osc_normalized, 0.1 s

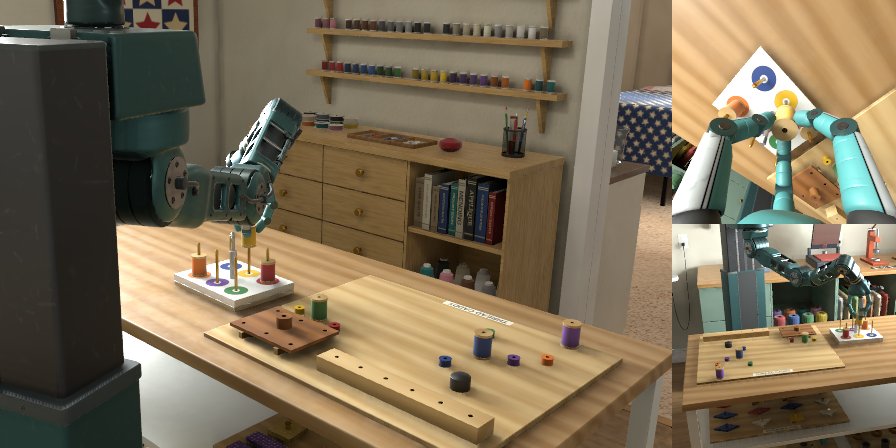R 664 197 967, 6 6 -100, -7 -100 -7, 25, tips 0 -20 152, 19 11 152, -18 10 152. Base. Camera -633 -582 1404, 88 39 -27, 42 -91 2

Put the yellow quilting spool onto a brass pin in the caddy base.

[0.000, 0.000, -0.057, 0.000, 0.000, 0.000, 0.86, 0.000, 0.000, 0.000, -0.007, 0.000, -0.001, 0.000, 0.000, 0.000, 0.000, 0.000, 0.000]
